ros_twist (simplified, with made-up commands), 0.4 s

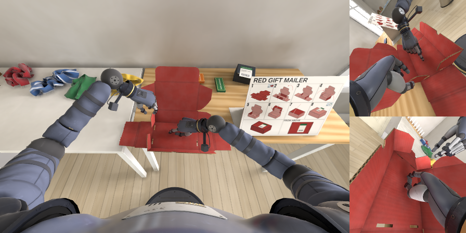R 451 -40 802, 19 12 -98, 25 95 17, 0, tips 33 77 95, 30 110 121, 5 40 64, -10 37 59, -22 37 54. L 503 119 924, 9 0 -100, 2 100 0, 15, tips 16 -26 124, 16 -68 125, 6 -43 74, -10 -40 66, -21 -39 60. Base. Head 0 55. Camera 122 -1 1431, 57 0 -82, 0 -100 0

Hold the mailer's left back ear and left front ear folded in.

right_twist: {linear: {x: -0.022, y: 0.005, z: -0.003}, angular: {x: 0.05, y: 0.07, z: -0.33}}
right_gripper: {position: 0.000}
right_thumb: {thumb_x: 0.000, thumb_y: 0.000, thumb_z: 0.000}
right_index: {index_x: 0.000, index_y: 0.000, index_z: 0.000}
right_middle: {middle_x: 0.000, middle_y: 0.000, middle_z: 0.000}
right_ring: {ring_x: 0.000, ring_y: 0.000, ring_z: 0.000}
right_little: {little_x: 0.000, little_y: 0.000, little_z: 0.000}
left_twist: {linear: {x: 0.005, y: -0.007, z: -0.031}, angular: {x: 0.00, y: 0.00, z: 0.00}}
left_gripper: {position: 0.018}
left_thumb: {thumb_x: 0.000, thumb_y: 0.000, thumb_z: 0.000}
left_index: {index_x: 0.000, index_y: 0.000, index_z: 0.000}
left_middle: {middle_x: 0.000, middle_y: 0.000, middle_z: 0.000}
left_ring: {ring_x: 0.000, ring_y: 0.000, ring_z: 0.000}
left_little: {little_x: 0.000, little_y: 0.000, little_z: 0.000}
cmd_vel: {linear: {x: 0.000, y: 0.000}, angular: {z: 0.000}}
head: {pan: 0.00, tilt: 0.00}
